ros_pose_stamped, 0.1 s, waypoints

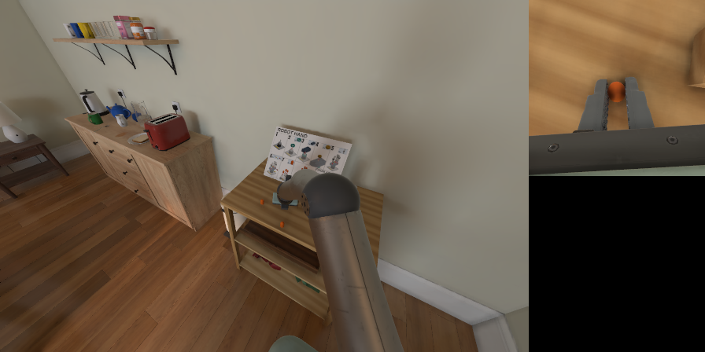R 580 413 818, 46 20 -87, 40 -92 0, 16. Base. Camera 7 194 1486, 67 39 -63, 51 -86 0
pose: {position: {x: 0.5798, y: 0.4134, z: 0.8181}, orientation: {x: -0.945, y: -0.198, z: -0.254, w: 0.053}}
gripper: {position: 0.0160}
base: {forward: 0.0000, left: 0.0000, turn_left: 0.000}

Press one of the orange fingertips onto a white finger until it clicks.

pose: {position: {x: 0.5802, y: 0.4130, z: 0.8322}, orientation: {x: -0.945, y: -0.200, z: -0.254, w: 0.050}}
gripper: {position: 0.0002}
base: {forward: 0.0001, left: 0.0000, turn_left: 0.000}
